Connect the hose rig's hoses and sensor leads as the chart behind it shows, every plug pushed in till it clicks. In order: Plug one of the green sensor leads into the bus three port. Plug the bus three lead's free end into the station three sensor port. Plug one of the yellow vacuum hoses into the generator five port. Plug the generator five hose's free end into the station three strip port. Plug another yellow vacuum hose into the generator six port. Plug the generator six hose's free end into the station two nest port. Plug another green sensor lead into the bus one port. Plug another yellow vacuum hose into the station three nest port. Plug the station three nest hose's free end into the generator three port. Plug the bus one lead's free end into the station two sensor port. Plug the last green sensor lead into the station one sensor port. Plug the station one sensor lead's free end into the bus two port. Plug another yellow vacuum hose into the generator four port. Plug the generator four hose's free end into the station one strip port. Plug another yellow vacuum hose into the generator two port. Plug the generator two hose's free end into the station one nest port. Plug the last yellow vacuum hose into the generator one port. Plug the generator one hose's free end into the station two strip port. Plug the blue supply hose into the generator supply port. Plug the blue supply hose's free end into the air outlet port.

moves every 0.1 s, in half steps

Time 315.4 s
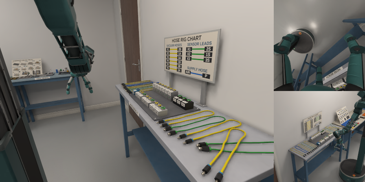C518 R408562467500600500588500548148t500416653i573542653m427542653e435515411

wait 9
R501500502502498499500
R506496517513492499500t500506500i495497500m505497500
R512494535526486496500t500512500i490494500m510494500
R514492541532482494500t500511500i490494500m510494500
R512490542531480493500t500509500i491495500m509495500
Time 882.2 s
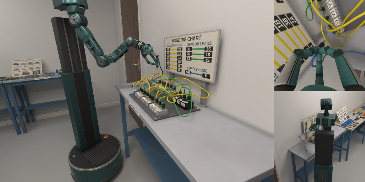C518 R534531515559580512437536569004t500489652i506504650m489506651e433524531

hold
R500500500
hold
hold
hold
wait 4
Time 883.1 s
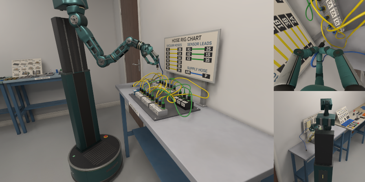C518 R534531516559580512437536569004t500489652i506504650m489506651e433524531

hold
hold
hold
hold
hold
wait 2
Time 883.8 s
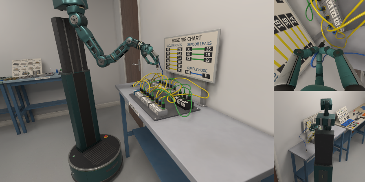C518 R534531516559580512437536569004t500489652i506503650m489506651e433524531

hold
R494508499506494501500
R492516498511490503500
R492518495514490503500
R496518498514490503500
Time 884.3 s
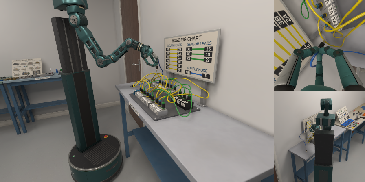C518 R533534515556580522433529568004t500489652i506503650m489506651e432524529

R499518498514490503500
R502524499514490503500
R502540499508492502500
R501558497
R500562500
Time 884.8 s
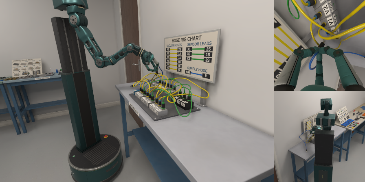C518 R533543515553579531428523565004t500489652i506503650m489506651e430525527

R506556501
R509542504
R511530503
R507514500
hold
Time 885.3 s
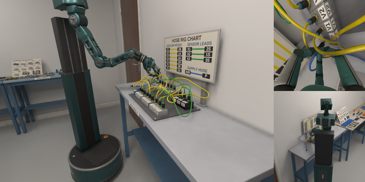C518 R535554516553579531428523565004t500489652i506503650m489506651e429525528

R500500500
hold
hold
R499506498503500498500
R501512497505500497500
R501514497
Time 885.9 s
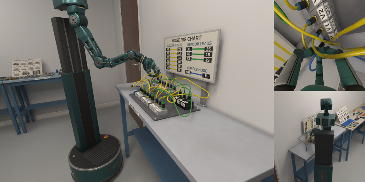C518 R535555516554578533428522566004t500489652i506503650m489506651e429525527

R500510500
R498508501
R500508500
R500512500
R499514498
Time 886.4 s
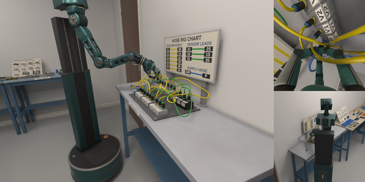C518 R535557516555577533428523566003t500489652i506503650m489506651e428526527

R497518499
R498520501501500502500
R499522503
R501524502
hold
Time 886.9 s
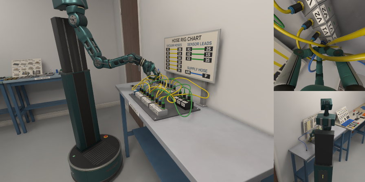C518 R535559515555577533428523566003t500489651i506504650m490506651e428526528

hold
hold
hold
hold
R498506501
R499498503499500506500
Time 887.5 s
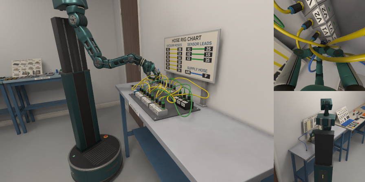C518 R535559515555577533428523566003t500489651i506504650m490506651e428526528

R502496503493500516500t500502499i501500500m503498499
R504496502485502526500t500498500i504503501m500500501
R507496503481502531500t500496501i507504503m497501501
R508496505482502532500
R510494505482504532500t500497501m497502501
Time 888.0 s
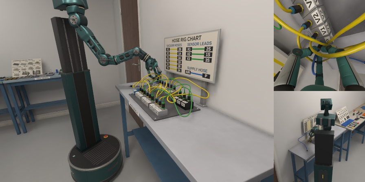C518 R535559516535591521425513565012t500485652i512507652m487507652e437521528

R513492506480504532500t500499500
R511492507481502531500m499500500
R510494508482502532500t500503500i498499500m502499500
R508494505482502532500t500504498i495497497m505497497
R507494503482502528500t500514493i482489489m518490489
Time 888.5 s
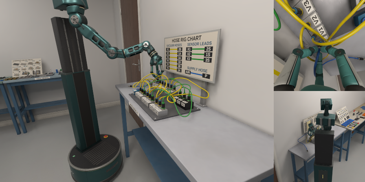C518 R537557517509599506424503565010t500487652i511506652m488507652e453509532

R504498502487500517500t500501499i498499499m502499499
Rt500510495i488493492m513492492
R498500501t500520488i476486481m525486481
R497504499t500525484i471483475m530483475
R500506500t500523485i473484476m529483476
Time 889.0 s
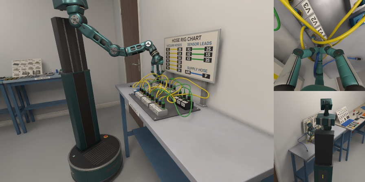C518 R537558517502600500424501565002t500489650i507504650m491505650e457505533

R500508500i474485478m528484478
R500514500t500522487i475485479m527485479
R498522501
R497528499
R496534500
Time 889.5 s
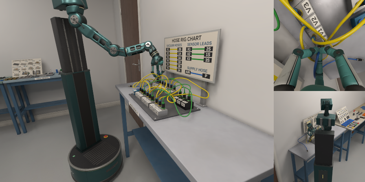C518 R537558517503600500424502565002t500489650i507504649m491505650e457505533

R497536499
R497538502t500522486
R498528501
hold
Ri474485478m528484477
Rt500523486
Ri473485477
Rt500523485m529483476
R498524501
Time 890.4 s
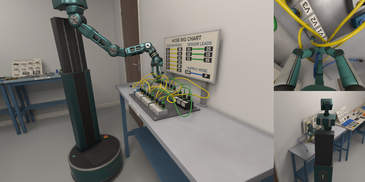C518 R537560517503600500424503565002t500490650i507504649m491505650e457506533

R501512502
R503500501m528484477
R503496501t500517490i480489485m521488484
R500496500t500504498i495497497m507496496
R493486500t500494502i507504503m496503502
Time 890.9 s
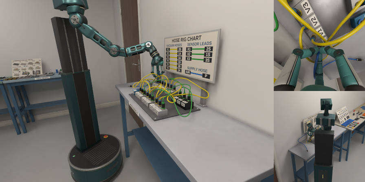C518 R537559517502600500424501565004t500489651i507504650m490506651e457506533

R485474495t500493502i509505503m494503502
R481458493502500496500t500493502i509505503m494504502
R476450491505502492500t500497501i504502501m496503501
R472438489506500487500
R467428488506500482500t500501500m501500500
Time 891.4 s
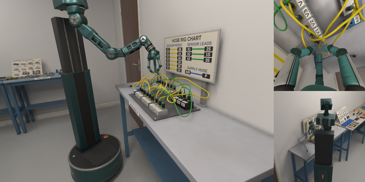C518 R531545515510599504424505565020t500482653i515509653m483510653e452511532

R467424488507500481500
R470428490507500484500
R484454493504500491500
R494484499
hold
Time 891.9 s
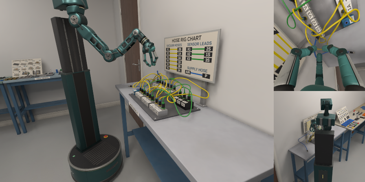C518 R526533513520598507425511566018t500483653i515509653m485509653e447514530

hold
hold
R499500498
hold
hold
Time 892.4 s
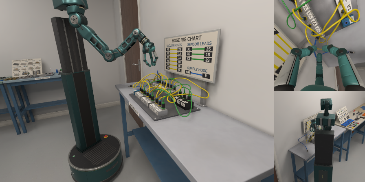C518 R527533513520598507425510566018t500483653i515509653m485509653e447514530

hold
hold
hold
R500506500e500506500
R500520500e500518500
R500528500e500528500
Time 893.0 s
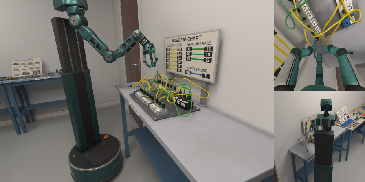C518 R527536513519598507425510566018t500483653i515509653m485509653e447516530

R500524500e502526499
hold
hold
hold
hold
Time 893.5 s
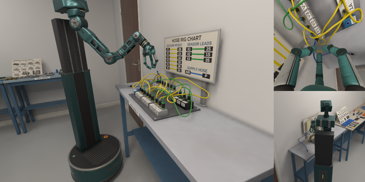C518 R527538513520598507425510566018t500483653i515509653m485509653e447519530

hold
R491486515500504507500
R478472533500508514500
R467472553498510520500
R459486566498512523500
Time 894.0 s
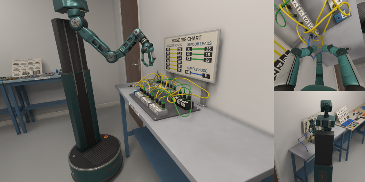C518 R521534521509599505429503570018t500483653i515509653m485509653e450517533

R454502574496514528500
R451514573495514529500
R449528574491510520500
R449542574489506509500
R450556571490502506500
